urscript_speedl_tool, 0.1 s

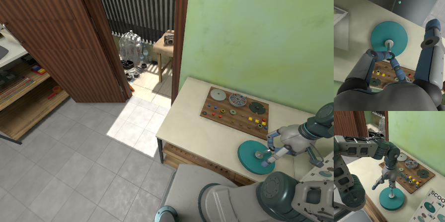R 489 570 187, 0 100 0, -66 0 75, 8, tips 0 -12 158, 112 0 148, 0 15 158, -112 0 148. Base. Camera 1542, 0 83 56, 100 0 0

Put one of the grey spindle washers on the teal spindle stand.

speedl(in_tool([-0.001, -0.014, 0.031, 0.00, 0.00, 0.00]), a=5)
rq_move(255)
set_thumb([0.000, 0.000, 0.000])
set_index([0.000, 0.000, 0.000])
set_middle([0.000, 0.000, 0.000])
set_ring([0.000, 0.000, 0.000])
set_base([0.000, 0.000, 0.00])
